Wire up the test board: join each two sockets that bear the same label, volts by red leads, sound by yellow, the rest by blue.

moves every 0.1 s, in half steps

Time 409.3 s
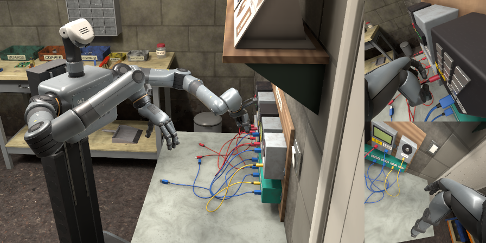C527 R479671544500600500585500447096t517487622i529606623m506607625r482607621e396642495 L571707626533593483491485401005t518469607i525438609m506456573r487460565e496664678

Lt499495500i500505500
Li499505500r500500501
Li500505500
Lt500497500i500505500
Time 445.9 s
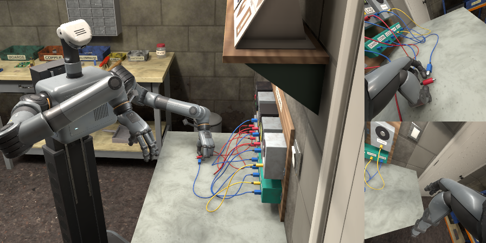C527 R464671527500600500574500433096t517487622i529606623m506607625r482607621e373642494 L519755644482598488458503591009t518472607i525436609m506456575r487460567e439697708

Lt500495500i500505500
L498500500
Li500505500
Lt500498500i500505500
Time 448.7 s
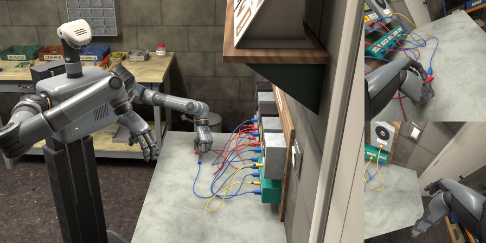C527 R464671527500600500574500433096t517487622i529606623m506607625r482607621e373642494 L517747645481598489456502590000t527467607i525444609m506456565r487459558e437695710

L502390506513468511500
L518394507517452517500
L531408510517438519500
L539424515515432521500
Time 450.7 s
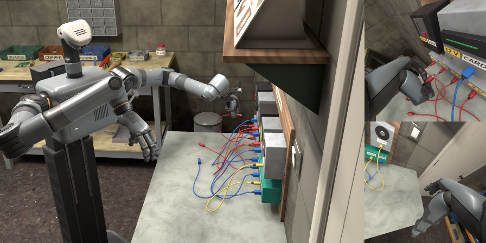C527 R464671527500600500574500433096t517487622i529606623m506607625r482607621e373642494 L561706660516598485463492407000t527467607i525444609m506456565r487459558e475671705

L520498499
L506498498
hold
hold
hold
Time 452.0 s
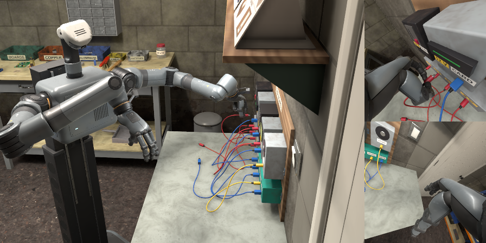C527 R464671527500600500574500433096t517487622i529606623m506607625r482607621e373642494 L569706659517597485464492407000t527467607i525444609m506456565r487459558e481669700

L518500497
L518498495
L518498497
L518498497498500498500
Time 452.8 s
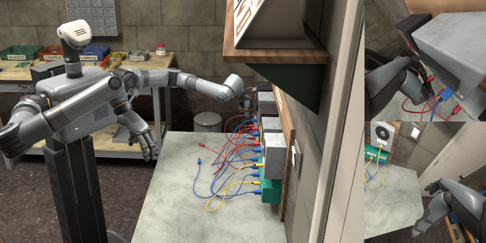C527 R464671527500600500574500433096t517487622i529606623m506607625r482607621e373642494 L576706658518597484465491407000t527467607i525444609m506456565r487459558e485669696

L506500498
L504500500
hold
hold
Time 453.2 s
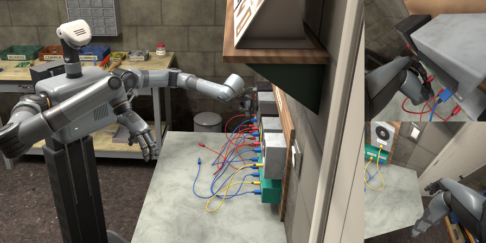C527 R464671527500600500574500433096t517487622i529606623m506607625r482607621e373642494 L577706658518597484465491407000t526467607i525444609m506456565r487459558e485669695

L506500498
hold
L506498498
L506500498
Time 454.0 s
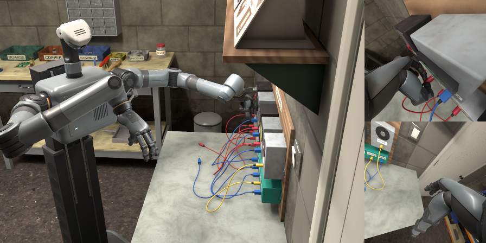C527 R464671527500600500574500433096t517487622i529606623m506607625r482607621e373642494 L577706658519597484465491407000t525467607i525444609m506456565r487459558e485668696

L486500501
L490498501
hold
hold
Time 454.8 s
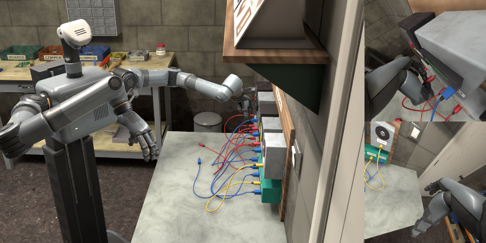C527 R464671527500600500574500433096t517487622i529606623m506607625r482607621e373642494 L575706658520597484468491406000t525467607i525444609m506456565r487459558e484668697

L498500504498488496500
L502500500
L508500499500498498500
L508500499
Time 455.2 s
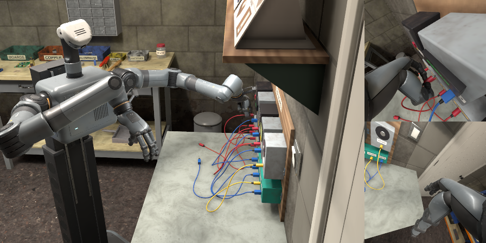C527 R464671527500600500574500433096t517487622i529606623m506607625r482607621e373642494 L575706659522596484473491404000t525467607i525444609m506456565r487459558e485669696

L506500498
L506500500
L504500500
hold
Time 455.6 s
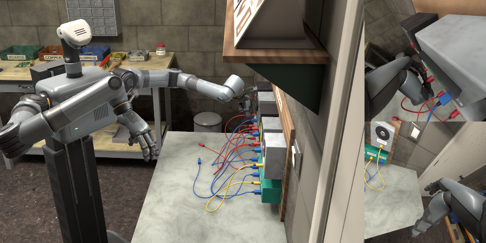C527 R464671527500600500574500433096t517487622i529606623m506607625r482607621e373642494 L577706659523596484473491404000t525467607i525444609m506456565r487459558e485669695

hold
L504498500500498496500
L506496500499498492500
L508498501499498492500
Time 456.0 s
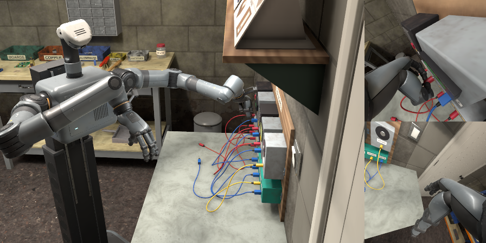C527 R464671527500600500574500433096t517487622i529606623m506607625r482607621e373642494 L577706659525595484474491404000t525467607i525444609m506456565r487459558e485670695

L512500499499496492500
L514500499
L516500497
L518500497
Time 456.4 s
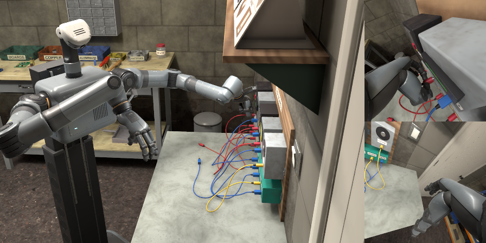C527 R463670528500600500574500433096t517487622i529606623m506607625r482607621e373642494 L578706659529594484475492403000t523466607i525444609m506456565r487459558e485670695

L519498493
L519498493
R506502496
L517498491
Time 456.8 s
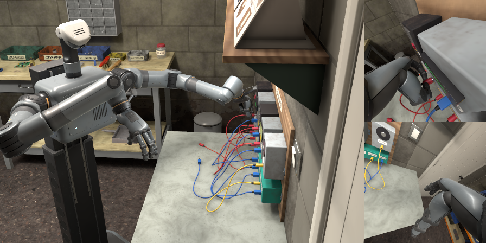C527 R463670528500600500574500433096t517487622i529606623m506607625r482607621e373642494 L579706660529594484476492403000t521466607i525444609m506456565r487459558e485670695

R506504496
hold
hold
L519498489
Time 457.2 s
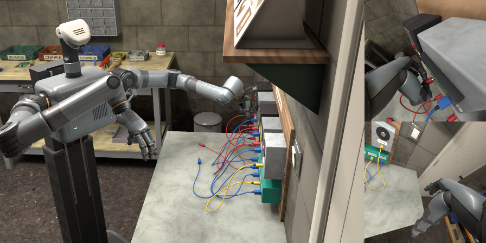C527 R463670528500600500574500433096t517487622i529606623m506607625r482607621e373642494 L579706660529594484476492403000t521466607i525444609m506456565r487459558e485671695

L519500487
L519500487
hold
hold
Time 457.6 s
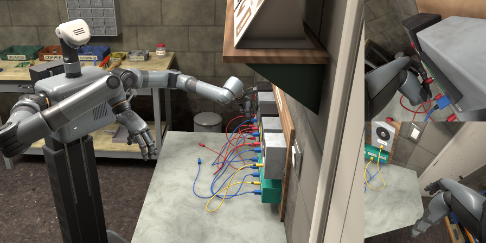C527 R463670528500600500574500433096t517487622i529606623m506607625r482607621e373642494 L579707659529594484476492403000t521466607i525444609m506456565r487459558e485671694

hold
L521502489
L523504490
L523502488
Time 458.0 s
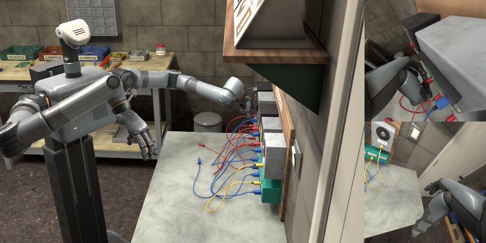C527 R463670528500600500574500433096t517487622i529606623m506607625r482607621e373642494 L580707659529594484476492403000t522466607i525444609m506456565r487459558e486671694

L519502489
R508504497 L519502491
hold
R510504497
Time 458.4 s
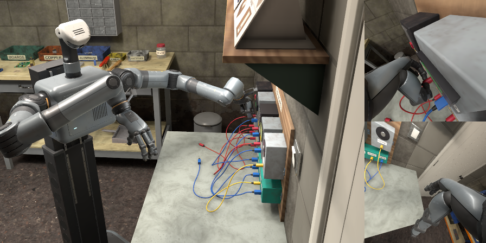C527 R463670528500600500574500433096t517487622i529606623m506607625r482607621e373642494 L580708659529594484476492403000t522466607i525444609m506456565r487459558e486671694

hold
L517500491t505486494i499514491
L510500497t502495498i500505497
L504500500500500500500t500501500i500499500
L502502500502498500500t500501500
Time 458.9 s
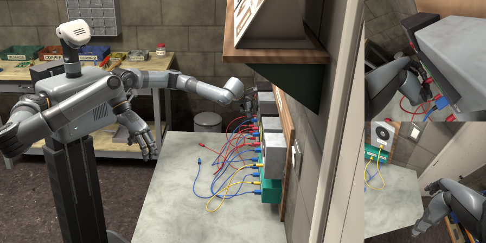C527 R463671527500600500574500433096t517487622i529606623m506607625r482607621e373642494 L579707659530594484476491403001t521467607i525443609m506456565r487459558e485671695

L500502500502498502500t500502500i500499500
R502500500 L494502502498492502500i500498500
R502500502 L488502501494486500500t501502500
R502500502 L482502501494484498500
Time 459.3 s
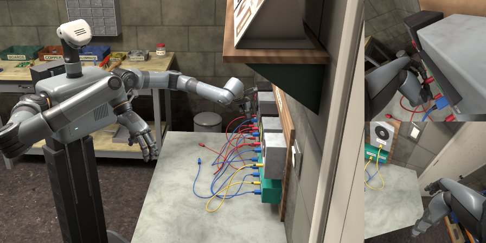C527 R464671527500600500574500433096t517487622i529606623m506607625r482607621e373642494 L578708659531594484481490402005t522469607i525441609m506456565r487459558e485672694

L482500501494484498500
L482498501494484500500t500498500e496502504
L484498499494484500500t498498501i500498500m500500504r500501504
L490500499496490500500t496499501m500500506r500501505
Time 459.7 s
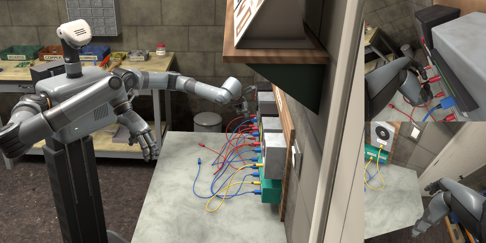C527 R464671527500600500574500433096t517487622i529606623m506607625r482607621e373642494 L574708660534593484493486401004t522469607i525440609m506456566r487459558e484673695

Lm500501507r500501506
R500500498 L500500498m500500506r500500505
R498500498 L500500496t499500500r500500504
L500500498
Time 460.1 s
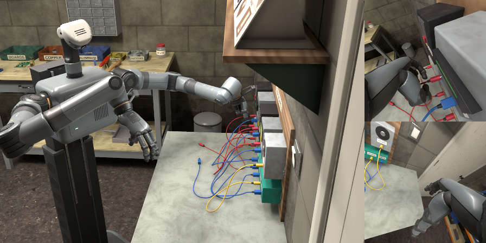C527 R464671527500600500574500433096t517487622i529606623m506607625r482607621e373642494 L574708659534593484495485401005t518469608i525439609m506456574r487460565e484674695

Lt499497500i500503500m500500501
Lt499495500i499505500
Li499505500
Lt500497500i500505500
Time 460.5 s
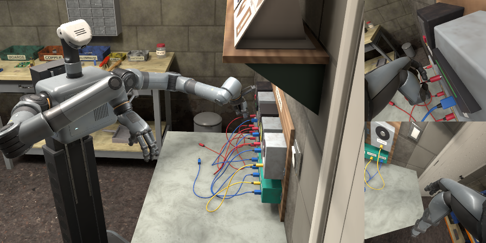C527 R464671527500600500574500433096t517487622i529606623m506607625r482607621e373642494 L574708659534593484495485401000t517465608i525443609m506456575r487460566e484674695

Lt500497500i499505500
Lt500497500i499505500
Lt500496500i500501500
Lt500495499i500500499
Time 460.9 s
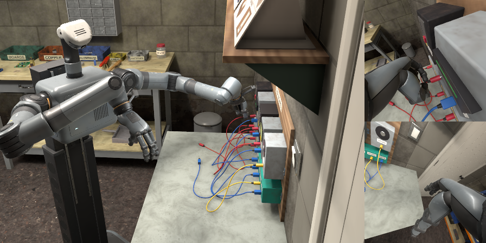C527 R464671527500600500574500433096t517487622i529606623m506607625r482607621e373642494 L574708659534593484495485401000t517463608i524447610m506456575r487460566e484674695

Lt500495499
L502500498t500495499
L504500498t500499499
L508498499t501496497i500505497m500500499r500500499
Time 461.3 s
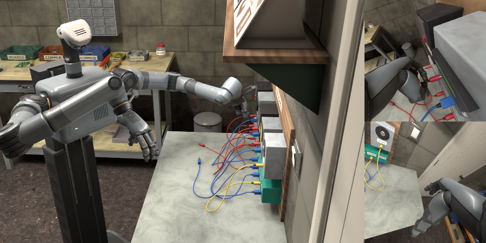C527 R464671527500600500574500433096t517487622i529606623m506607625r482607621e373642494 L574708659534593484495485401000t517460608i525445610m506456575r487460566e484674695

L512498497i500506497m500500498r500500498
L516496495m500500497
L518496495
L520496495r500499499
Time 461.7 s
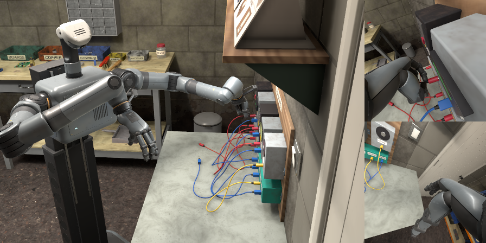C527 R464671528500600500574500433096t517487622i529606623m506607625r482607621e373642494 L576707659534593484495485401000t515459607i525446609m506456572r487460565e485674694

L523496492t503496498
R504502496 Lt504495498i500506497m500500499r500500499
L521496491r500500499
L521498491t504494497i499507496m500500499
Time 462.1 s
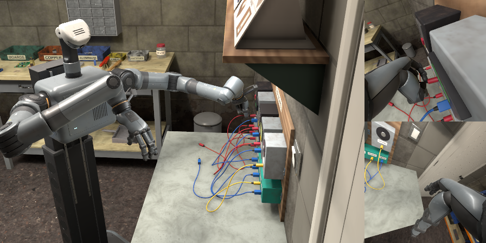C527 R463670528500600500574500433096t517487622i529606623m506607625r482607621e373642494 L576707660534593484496485401000t514459607i525446609m506456571r487459563e486674693

R508504497 L521498489
hold
Lt504493497i499509496m500500499r500500498
L523500492i499510495m500500498
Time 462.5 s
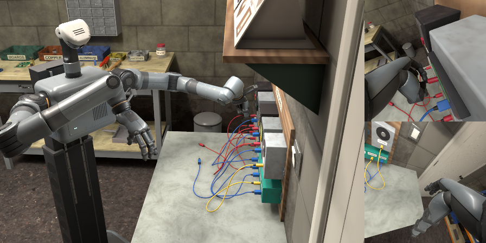C527 R463670528500600500574500433096t517487622i529606623m506607625r482607621e373642494 L576707659534593484496485401000t514458607i525446609m506456570r487459562e486674693

L525502494t505492496
L526502496i499511494
L528502496t505491495m500500499
Lt505490495r500499499
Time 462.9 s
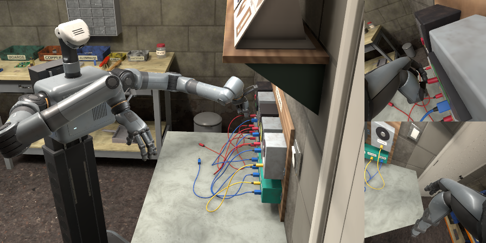C527 R462670527500600500574500433096t517487622i529606623m506607625r482607621e373642494 L576707660534593484496485401000t514458606i525446608m506456568r487459561e486674692

L527502494i499511493
L527502494t505489495i499512493m500500499
hold
R514504499 L527502494t506488494i499513492r500500499
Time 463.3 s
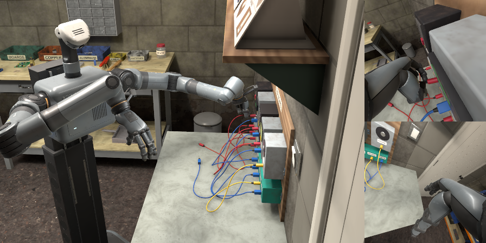C527 R462670527500600500574500433096t517487622i529606623m506607625r482607621e373642494 L577707660534593484496485401000t513458606i525446608m506456567r487458560e486674693

hold
hold
L527500490t506487493i499514491m500499499r500500499
L527498486
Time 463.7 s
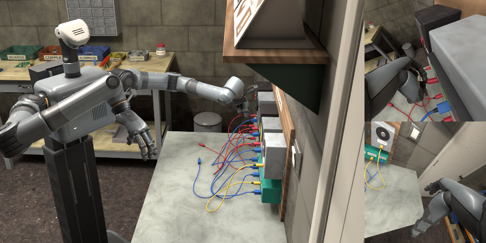C527 R463670528500600500574500433096t517487622i529606623m506607625r482607621e373642494 L577707660534593485496485401000t513458606i525446608m506456567r487458559e486674692

L529496484t507486492i499515490m500499498
L529494482
R511506493 L528486474t507485491i499516489r500499499
L528480470
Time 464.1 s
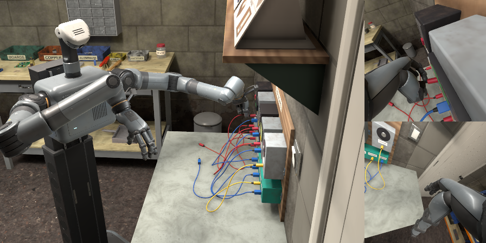C527 R463670528500600500574500433096t517487622i529606623m506607625r482607621e373642494 L576707660533593485497485401000t514456606i525445609m506455565r487458558e487674692

L530484472t507485491i499518488m500500499
R511506493 L529498482i498519487r500500499
L531500490498504496500t506484490i498520485
L531504492m500500499
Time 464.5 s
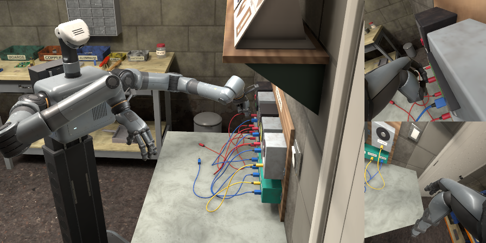C527 R462670528500600500574500433096t517487622i529606623m506607625r482607621e373642494 L577706658534593485497485401000t514456606i525445610m506455564r486457557e487674691

L531508494
L531510494
L530512496
L530512496
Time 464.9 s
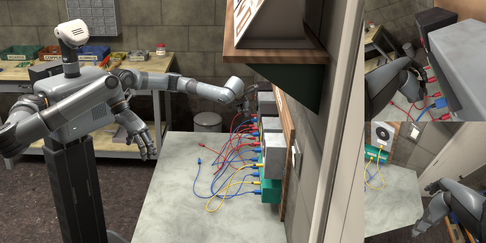C527 R462670527501600500574500433096t517487622i529606623m506607625r482607621e373642494 L577706658535592485496485401000t514456605i525446608m506455564r486457557e487674691

L531506492i498519487
L531502490
R516506499 L531500488
hold
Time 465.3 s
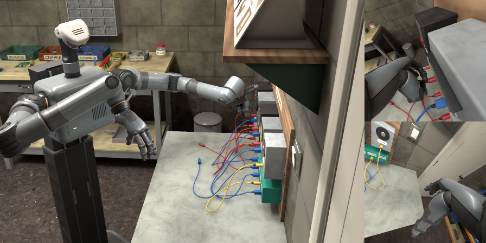C527 R462670528500600500574500433096t517487622i529606623m506607625r482607621e373642494 L577706658534593485496485401000t514456605i525445609m506455564r486457557e487674691

hold
hold
L523502494t506487492i499517488m500500501
L516500495500502500500t504499499i499506495m500501505r500501504
L510502497t502512502i501493499m500502508r500500506
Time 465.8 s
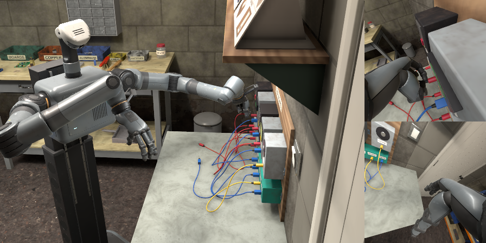C527 R463670528500600500574500433096t517487622i529606623m506607625r482607621e373642494 L577706658535593484496485401000t514456605i525445609m506455564r486458557e487674691

L504500500500500500500t501517502i501488500m500500506r500502509e498492506
R506502498 L502500504t502517503i501488501m500500506e500490506
Lt502510502i501489502m500500504
R502498504 L498502506500500502500t501503501i500496501m500500503
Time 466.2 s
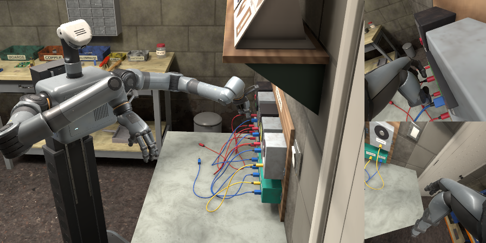C527 R464671527500600500574500433096t517487622i529606623m506607625r482607621e373642494 L577706657534593485496485401013t517474608i526433609m506456574r487460567e487673692

R502498504 L496498506t501500500i500501500
hold
hold
hold
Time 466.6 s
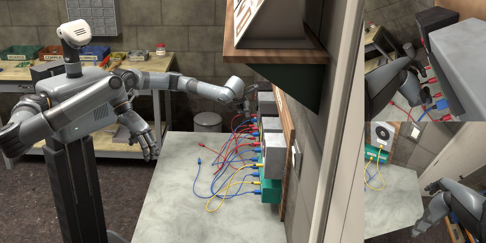C527 R464671528500600500574500433096t517487622i529606623m506607625r482607621e373642494 L576706659534593485497485401013t517475608i526433609m506456575r487460567e486673693

R498500498 L502500498
L490488499t500499500i500501500
L470468504t500496499i500504499m500500499r500500499
L446458504504510502500t500498500i500502500m500500501r500499500
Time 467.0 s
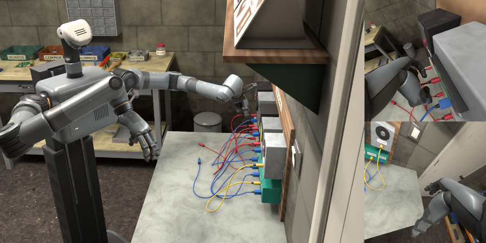C527 R464671527500600500574500433096t517487622i529606623m506607625r482607621e373642494 L574703659534593485497485401011t518473608i526435609m506456574r487460567e485672695

R496498500 L422460498507530509500t500498499i500502499m500501500r500500499e460456555
L415476488511548515500t501494498i500505498m500500497r500500498e453436561
L424494474515562517500t500501500i500501500m500499500r500501500e456456547
L434506467517570517500t500498500i500503500m500500499r500500499
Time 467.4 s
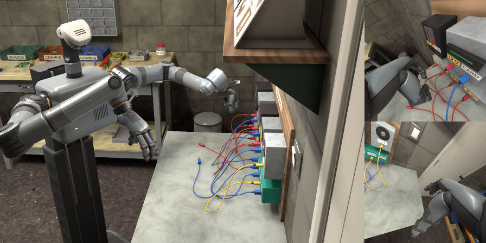C527 R464671528500600500574500433096t517487622i529606623m506607625r482607621e373642494 L556698657521596484466492406005t518469606i525439607m506456573r487460565e475663706

L444510468519572515500t499502501i500497501m500500502r500500502
L456510471517570511500i500497501
L468510470516570507500
L478512470516572503500
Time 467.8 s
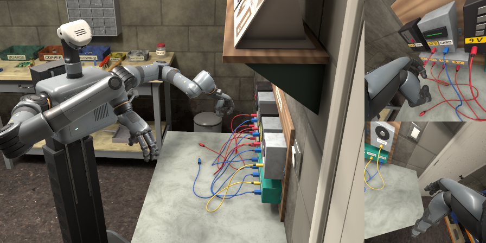C527 R464671527500600500574500433096t517487622i529606623m506607625r482607621e373642494 L546701650506599491423499437008t517471607i526436609m506456575r487460567e468664711

L484512469514574501500
L486516471512574499500
L486518473510574497500
L484520475508574497500
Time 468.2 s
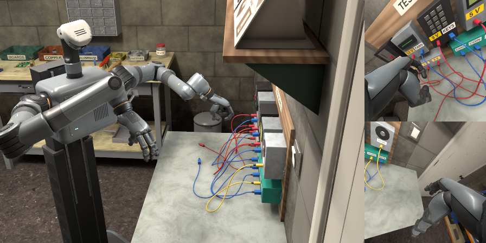C527 R464671527500600500574500433096t517487622i529606623m506607625r482607621e373642494 L543704644503600498402503481009t517471607i526436609m506456575r487460567e461667715

L484520477506574496500e463504515
L482518477504574496500e465496515
L482518479502574498500
L481518481500574500500
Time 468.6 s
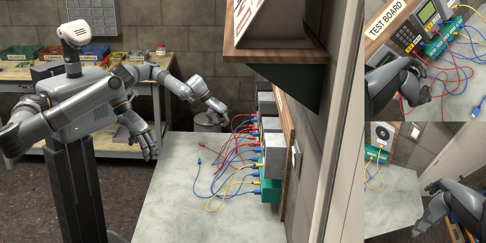C527 R464671527500600500574500433096t517487622i529606623m506607625r482607621e373642494 L538708639506600501410505543009t517471607i526436609m506456575r487460567e454666718

L481518483498574500500
L479516484498574502500
L477514486498574504500
L475516484498576506500
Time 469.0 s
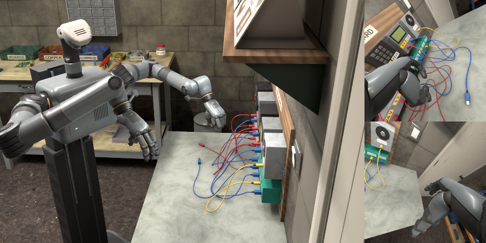C527 R464671527500600500574500433096t517487622i529606623m506607625r482607621e373642494 L534712635505600497446505584009t517471607i526436609m506456575r487460567e454663719

L473520484499576508500
L473524486501576510500
L473528488503574512500
L471530488505574512500
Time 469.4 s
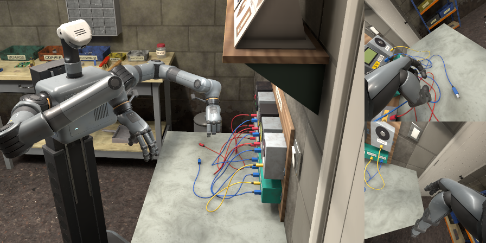C527 R464671527500600500574500433096t517487622i529606623m506607625r482607621e373642494 L528717632496600497499502600009t517471607i526436609m506456575r487460567e464664714

L469530488507574513500
L467530490509574511500
L467530492513574511500
L467530492515572509500
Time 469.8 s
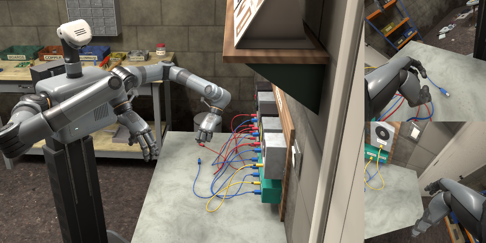C527 R464671527500600500574500433096t517487622i529606623m506607625r482607621e373642494 L520724631489599509552498585009t517471607i526436609m506456575r487460567e478663704

L469532490518572507500
L471538490520572507500e548534441
L476542492522570504500
L480554493522570500500
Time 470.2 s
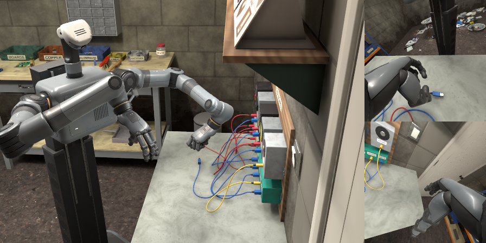C527 R464671527500600500574500433096t517487622i529606623m506607625r482607621e373642494 L515732630495596529589491545009t517471607i526436609m506456575r487460567e488670692

L484568493522570498500e533536438
L496572494518554497500e532512444
L516566495510526497500e521516455
L522550498e508520473
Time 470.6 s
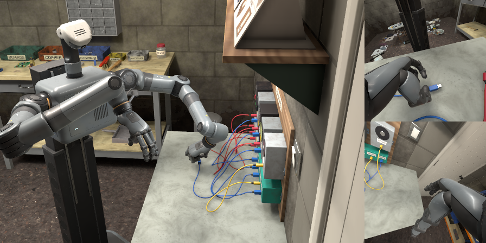C527 R464671527500600500574500433096t517487622i529606623m506607625r482607621e373642494 L515746629510591541599486507009t517471607i526436609m506456575r487460567e494675680

L512524501
hold
hold
L498498500500500500500
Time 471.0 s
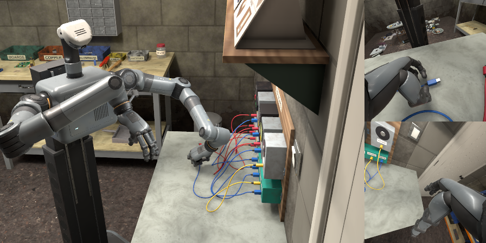C527 R464671527500600500574500433096t517487622i529606623m506607625r482607621e373642494 L517750629510591540599486507009t517471607i526436609m506456575r487460567e494677679

L500500502
L500504506500498500500
L499506508500494500500
L499506510498494500500
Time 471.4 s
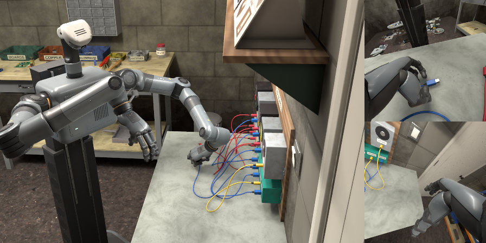C527 R464671527500600500574500433096t517487622i529606623m506607625r482607621e373642494 L517750630509591541599486509009t517471607i526436609m506456575r487460567e493677680

L499506510498494500500
L497506508500494500500
L498508506
L500508504
